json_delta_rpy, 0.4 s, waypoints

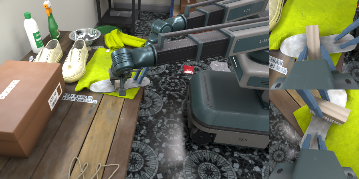R 579 291 22, 35 35 -87, 70 -71 0, 20. L 655 344 38, 22 -56 -80, -93 -37 0, 36. Camera 476 1031 584, 12 -76 -64, -99 -16 0

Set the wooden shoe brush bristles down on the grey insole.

{"right": {"position": {"x": 0.0, "y": 0.1, "z": 0.3}, "rotation": {"roll": -0.1, "pitch": 0.1, "yaw": 0.0}}, "left": {"position": {"x": -0.2, "y": -0.9, "z": -4.5}, "rotation": {"roll": 1.9, "pitch": 0.7, "yaw": 0.0}, "grip": 0.35}}
